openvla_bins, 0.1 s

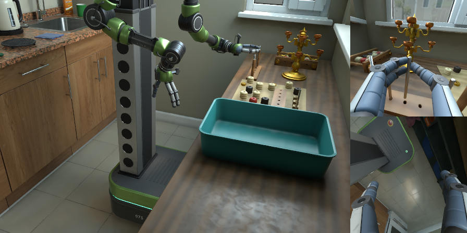R -47 -79 1388, 1 90 44, 69 31 -66, 126, tips 0 -75 146, 12 74 147, -12 74 147. L 479 -389 1810, 98 11 -15, -19 45 -87, 3, tips 0 11 145, 12 -9 146, -12 -10 146. Base. Camera 1376, 3 -89 -46

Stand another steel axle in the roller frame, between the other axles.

128 128 128 128 128 128 255 128 128 128 128 128 128 128 128 128 128 130 129 128 127 130 0 128 128 128 128 128 128 128 128 128 128 128 128
